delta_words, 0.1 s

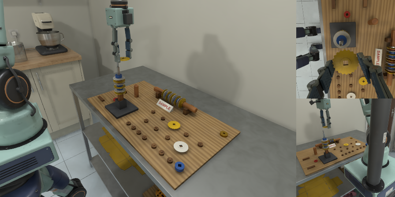R -107 206 723, 0 100 0, 61 0 79, 55. Base. Camera 510, 0 50 86, 100 -1 0

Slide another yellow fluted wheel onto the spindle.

R left 25 down 4 away 17 cw 1 close 8 B500500500
